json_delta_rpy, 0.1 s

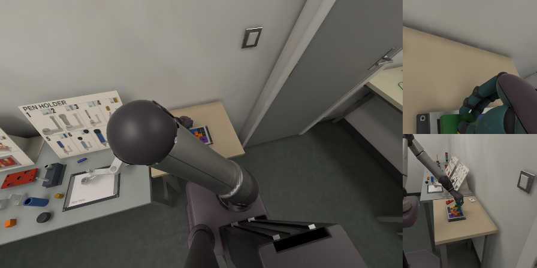R 456 144 53, 2 -1 -100, 84 -54 2, 5, tips 16 36 124, 23 57 125, 6 56 125, -10 43 56, -22 41 51. Camera 8 140 714, 51 -12 -85, -22 -98 0

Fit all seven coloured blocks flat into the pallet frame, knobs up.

{"arm": {"position": {"x": 0.3, "y": 0.4, "z": -0.4}, "rotation": {"roll": 0.2, "pitch": 0.0, "yaw": 0.5}, "grip": 0.00}}
